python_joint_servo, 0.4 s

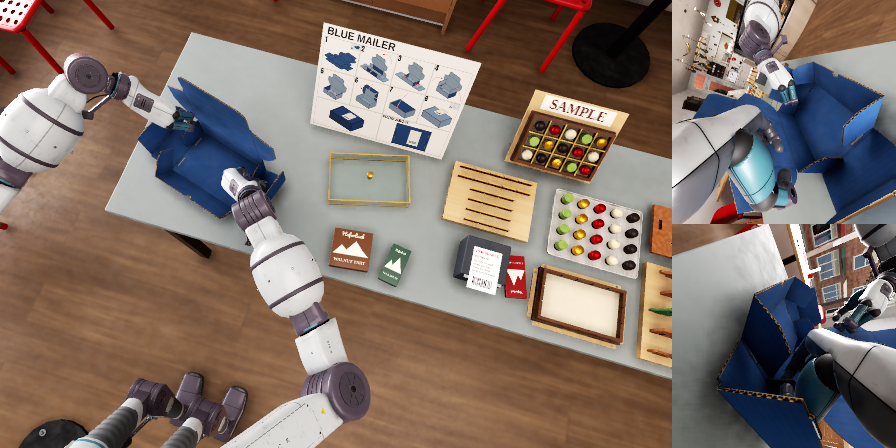R joints 52 34 -51 98 38 -44 -41, 768 -77 837, 61 -14 -78, 23 97 1, 0, tips 23 47 133, 28 65 136, 9 56 78. L joints 65 29 -36 74 82 -73 -95, 848 144 934, 48 -14 -87, 26 96 -1, 18, tips 24 -31 133, 26 -83 136, 9 -55 93. Torso joints 519. Base. Camera 376 -411 1936, 29 6 -96, 29 -96 2
right.servo_j([0.904, 0.601, -0.885, 1.710, 0.657, -0.769, -0.707])
right.gripper.move(0.000)
right.move_thumb(0.023, 0.047, 0.133)
right.move_index(0.028, 0.065, 0.136)
right.move_middle(0.009, 0.056, 0.078)
left.servo_j([1.128, 0.500, -0.629, 1.293, 1.424, -1.266, -1.654])
left.gripper.move(0.018)
left.move_thumb(0.024, -0.031, 0.133)
left.move_index(0.026, -0.083, 0.136)
left.move_middle(0.009, -0.055, 0.093)
torso.move(0.519)
base.move(0.000, 0.000, 0.000)

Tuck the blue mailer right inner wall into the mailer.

right.servo_j([0.940, 0.581, -0.880, 1.677, 0.730, -0.875, -0.659])
right.move_thumb(0.024, 0.061, 0.127)
right.move_index(0.031, 0.050, 0.125)
left.servo_j([1.145, 0.468, -0.618, 1.209, 1.449, -1.247, -1.825])
left.gripper.move(0.015)
left.move_thumb(0.024, -0.034, 0.133)
left.move_middle(0.009, -0.055, 0.092)
base.move(0.000, 0.000, -0.001)
